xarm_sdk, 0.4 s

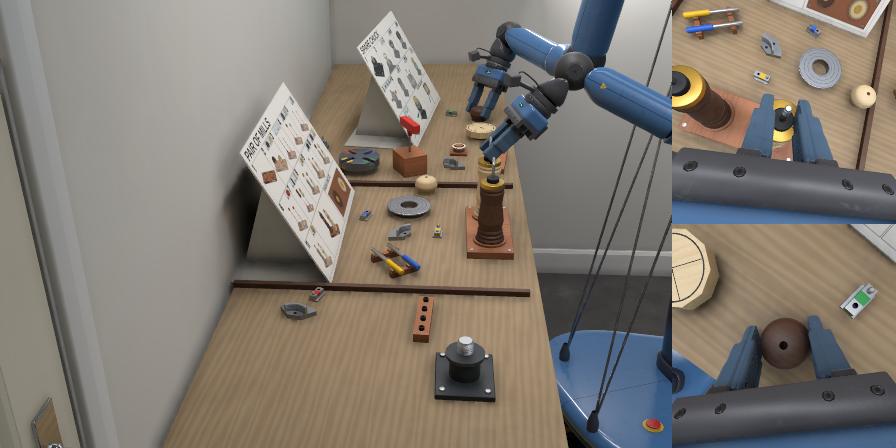R 244 -577 847, 46 18 -87, 36 -93 0, 48. L 484 22 984, 70 -14 -70, -19 -98 0, 22. Base. Camera 1161 1468 1614, -21 -87 -45, -97 25 -4
right.set_servo_cartesian([244.0, -576.9, 847.1, 179.9, -29.8, 21.4])
right.set_gripper_position(431)
left.set_servo_cartesian([483.7, 22.2, 983.8, -179.9, -45.5, -11.1])
left.set_gripper_position(202)
base.move(0.0, 0.0, 0.0)

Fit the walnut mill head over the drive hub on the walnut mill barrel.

right.set_servo_cartesian([246.6, -569.6, 871.5, 179.9, -29.8, 21.4])
right.set_gripper_position(342)
left.set_servo_cartesian([483.9, 22.1, 983.6, -180.5, -45.1, -10.7])
left.set_gripper_position(347)
